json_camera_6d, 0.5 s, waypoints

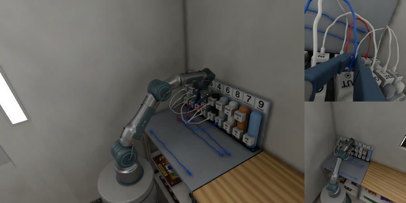R 343 -10 1323, -6 64 76, -44 -71 56, 12. Base. Camera 867, -13 -87 -48
{"arm": {"position": [0.343, -0.010, 1.323], "rotation": [-0.896, 0.300, -0.327, -0.439, -0.705, 0.557], "gripper": 0.012}, "base": [0.000, 0.000, 0.000]}

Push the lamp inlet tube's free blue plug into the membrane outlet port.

{"arm": {"position": [0.358, -0.015, 1.328], "rotation": [-0.897, 0.292, -0.332, -0.436, -0.706, 0.558], "gripper": 0.010}, "base": [0.000, 0.000, 0.000]}
